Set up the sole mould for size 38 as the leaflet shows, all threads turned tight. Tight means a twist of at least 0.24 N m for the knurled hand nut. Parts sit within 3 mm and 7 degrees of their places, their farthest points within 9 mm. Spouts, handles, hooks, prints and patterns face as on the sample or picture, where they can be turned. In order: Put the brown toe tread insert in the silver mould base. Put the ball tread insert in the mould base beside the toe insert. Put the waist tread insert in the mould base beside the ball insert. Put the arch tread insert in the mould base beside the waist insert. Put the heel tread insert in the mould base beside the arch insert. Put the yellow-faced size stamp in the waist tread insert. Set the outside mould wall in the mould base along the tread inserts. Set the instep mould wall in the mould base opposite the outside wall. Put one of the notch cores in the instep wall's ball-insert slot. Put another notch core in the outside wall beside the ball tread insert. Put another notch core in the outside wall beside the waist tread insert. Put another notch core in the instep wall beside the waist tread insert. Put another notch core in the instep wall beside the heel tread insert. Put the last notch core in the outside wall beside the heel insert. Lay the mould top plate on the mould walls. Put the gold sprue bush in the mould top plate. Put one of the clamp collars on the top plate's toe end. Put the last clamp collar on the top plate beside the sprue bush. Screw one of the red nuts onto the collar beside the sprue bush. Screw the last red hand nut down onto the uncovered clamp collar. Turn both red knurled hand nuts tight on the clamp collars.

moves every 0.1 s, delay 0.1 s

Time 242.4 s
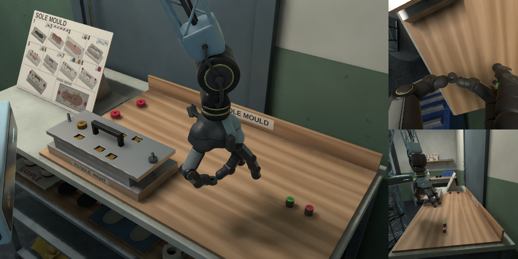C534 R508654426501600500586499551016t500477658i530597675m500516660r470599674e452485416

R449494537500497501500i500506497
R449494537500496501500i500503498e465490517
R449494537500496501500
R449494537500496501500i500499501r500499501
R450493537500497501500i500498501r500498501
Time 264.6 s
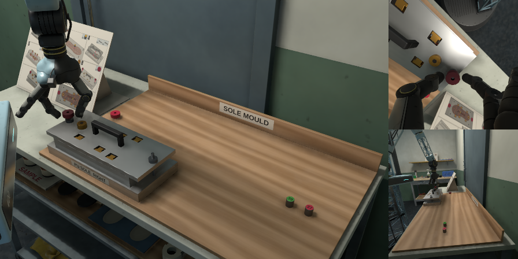C534 R405654501500600500401500486041t500467675i530625657m500531678r470623658e412483445

R500500499500443500500e524505497
R500500499500444500500
R501500500500444501500
R501501499500445501500
R501500500500461500500
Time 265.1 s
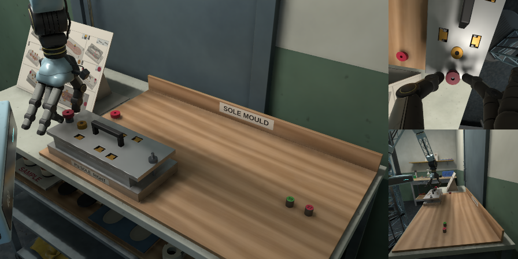C534 R406654500500600500461500408041t500467675i530625657m500531678r470623659e426486443

R500500500500482500500
hold
hold
R500500499500502500500r500502498
R500499499500503500500t500503500m500496500
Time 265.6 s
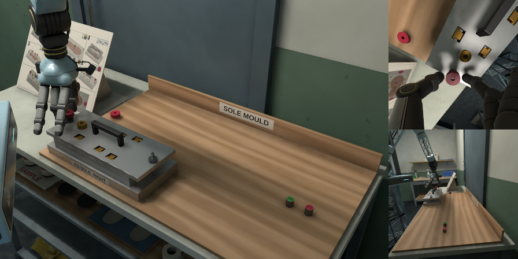C534 R406655500500600500486500401041t500467675i530625657m500531678r470623659e432489443

R500500500500504500500t500504500m500495500
R500500500500504500500
R500500500500505500500t500504500m500495500
R500499500501508500500t500504500m500495500
R500500500501514500500m500495500e488496501
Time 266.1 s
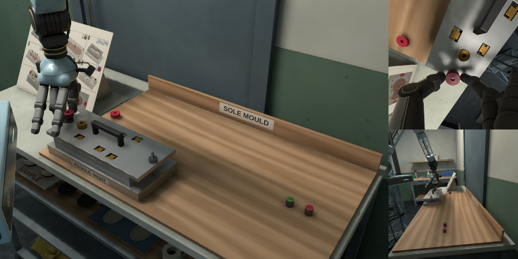C534 R406654500500600500478500403031t500471675i530625657m500525678r470622659e432488443

R499500499500522500500t500503499i500499501m500493498r500502498
R499500500499537500500t500512496i500496503m500480492r500499501
R500500500500549500500t500521492i500492506m500468485r500495504
R500500500500555500500t500522491i500493506m500466484r500492506
R499499500500556500500t500523492i500492506m500465484r500491507
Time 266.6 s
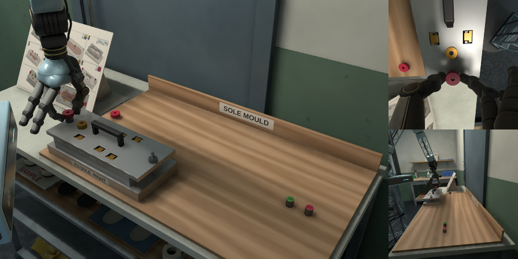C534 R406655500500600500426500432027t500473675i530619662m500523677r470618663e423486444

R500499501500557500500i500492506m500466484r500492506
R500499501500557499500i500492506r500492505e470495504
R500499501499556499500i500492505r500496503
R500499501499556500500i500492505r500496502
R500499500500556500500i500494504r500496502e473498503
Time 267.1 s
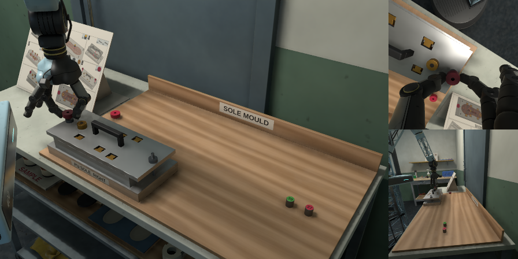C534 R405655501500600500404500527026t500473675i530607670m500523677r470608670e410483446

R500499500500556500500t500522491i500494503r500499500
R500499501500556499500
R501500501500556499500
R501499500500556499500i500496502
R501499500500556500500
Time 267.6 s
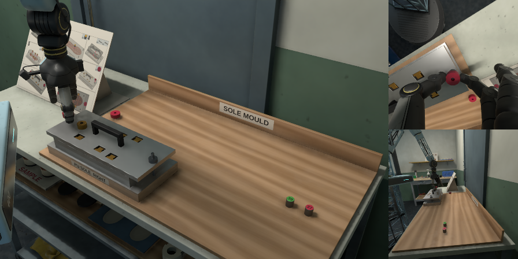C534 R406655501500600500471500596026t500473675i530600674m500523677r470601675e397483447

R501500500500556500500e474501503
R501499500500556500500
R501499500500556499500
R501500499500556499500
R501499499500556499500
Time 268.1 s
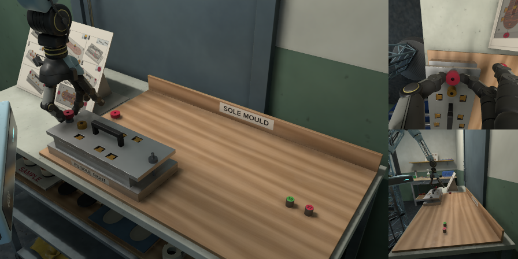C534 R406655501500600500566500575026t500473675i530597676m500522677r470601674e385484449

R501499499500556500500e471505504
R501500499500556500500
R501499499500553500500
R501499499500534499500
R500499499500513499500
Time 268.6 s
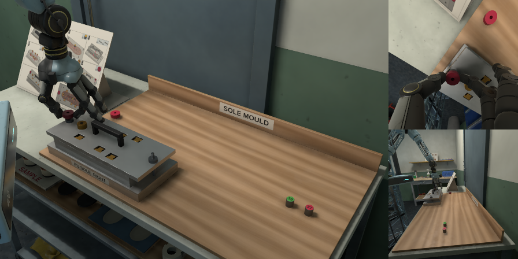C534 R406655501500600500599500489026t500473675i530597676m500522677r470601674e371487451

hold
hold
R501500500500500500500t500517494i500499500m500474490r500506497
R501500500500501500500t500506498m500491497r500502499
Rt500499500i500501500m500500501r500499501
R500499499500498500500i500501500m500501500
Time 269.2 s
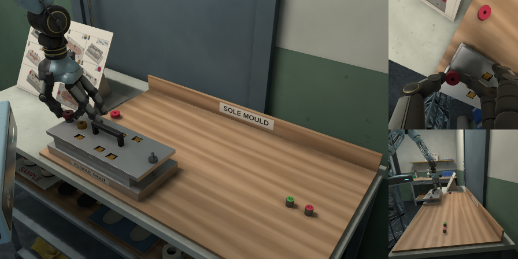C534 R406655501501600500599500484027t500473675i530596676m500523677r470604673e369487451

R500499499500493500500
R500500500500486500500t500500499m500501499
R501500500500469500500t500497500i500505497m500504500r500504498
R500500500500454500500t500495500i500512493m500507500r500510493
R500500500500445501500t500494500i500516490r500510493
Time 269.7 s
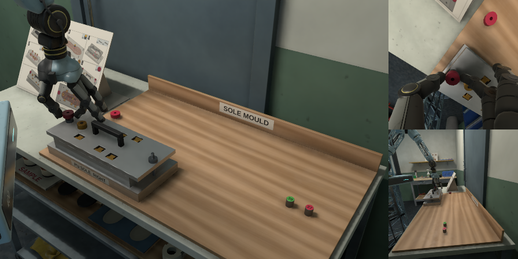C534 R406655501501600501600499498032t500470675i530597676m500525678r470602674e372486451

R500500500500443501500t500496500i500516489m500503500r500515489e526495497
R500499500500442500500t500500501i500515489
R499499500500442500500t500502500i500511492r500510492
R499500500500442500500i500507494r500505496
R500500500500442500500t500501500i500503497r500505496
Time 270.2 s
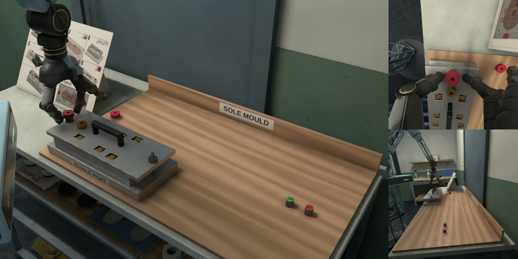C534 R406655501500600501556499583042t500465676i530619661m500531678r470616664e385483449

R500500500500442500500
R499499499500443501500i500502499r500505496
R500500499499443501500r500505496
R500500499500443500500
R500500500500442500500e522501497
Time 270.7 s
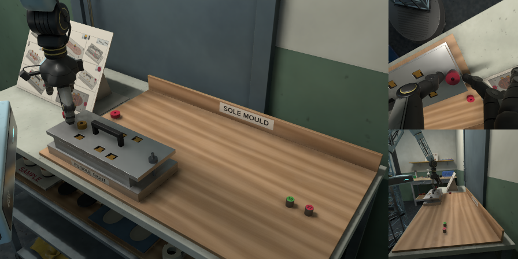C534 R406655501500600500458499591041t500467676i530625657m500531678r470621660e399483447

R500499499500442500500
R500500499500443500500
R500500499500443501500
R500500499500443501500
R501500499500442500500
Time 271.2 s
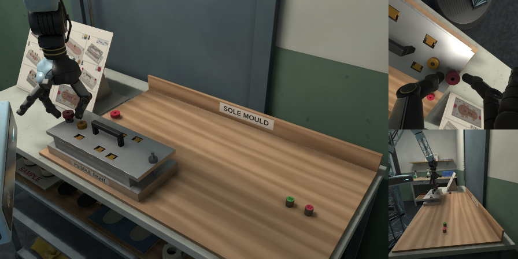C534 R405655501500600500400500510041t500467676i530625657m500531678r470625657e412484445

R500500499500442500500e525505497
R500500500500443500500
R501500500500444500500
R501500499500446500500
R500500499500463501500
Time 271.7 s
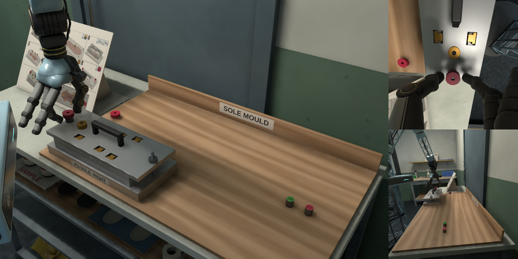C534 R406655500500600500441500419041t500467676i530625657m500531678r470625657e426486444

R500500500500484501500
R500500500500497500500
hold
Rt500501500m500499500
R500500499500502500500t500504500m500496500
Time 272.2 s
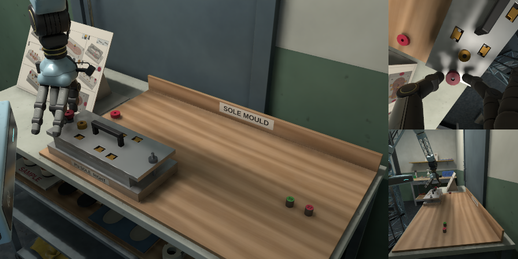C534 R406655500500600500481500402041t500467676i530625657m500531678r470625657e431488443

R500500500500503500500t500505500m500495500
R499500500500503500500t500505500m500495500
R500500500500503500500t500505500m500495500
R500500499500505500500t500500501m500495500
R500500499500507500500t500502499m500498499
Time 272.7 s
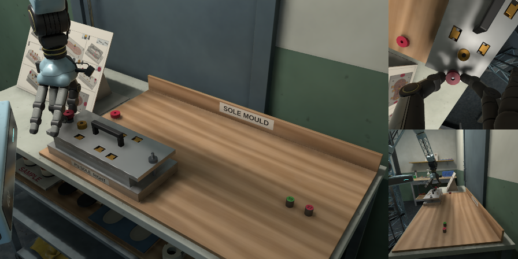C534 R406655500500600500477500403031t500471676i530625657m500526678r470625657e431488443

R500500499500513500500t500511496i500497503m500484494r500496503
R500500500500521500500t500521492i500493506m500472488r500493506e487496501
R500500500500534500500t500524491i500492506m500466485r500493506
R500499500500546500500i500492506m500467485r500492506
R500499500500554500500t500524491i500492506r500492506
